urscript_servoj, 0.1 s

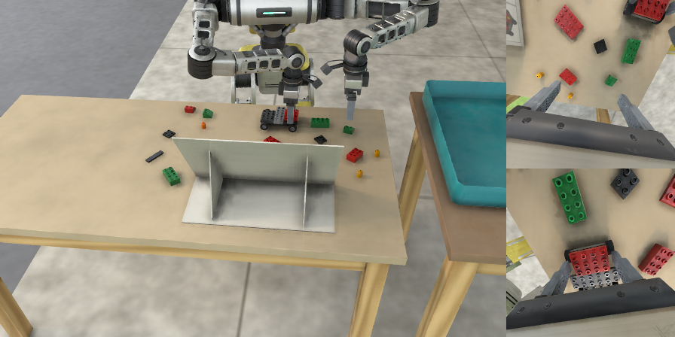R joints 81 5 -98 110 -102 86 26, 286 52 48, 0 0 -100, 99 -17 0, 75. L joints 103 54 -100 112 -83 87 -42, 407 220 152, -1 0 -100, -99 17 1, 106. Torso joints 300. Base. Camera 1615 -70 948, -76 -1 -65, 1 100 -3
servoj([1.4105, 0.0882, -1.7025, 1.9153, -1.7733, 1.4937, 0.4465]) # right
rq_move(80) # right
servoj([1.7920, 0.9426, -1.7520, 1.9608, -1.4489, 1.5262, -0.7333]) # left
rq_move(10) # left
set_torso([0.300])
set_base([0.000, 0.000, 0.0000])

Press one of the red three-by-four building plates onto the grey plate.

servoj([1.4100, 0.0875, -1.7031, 1.9135, -1.7729, 1.4942, 0.4443]) # right
rq_move(84) # right
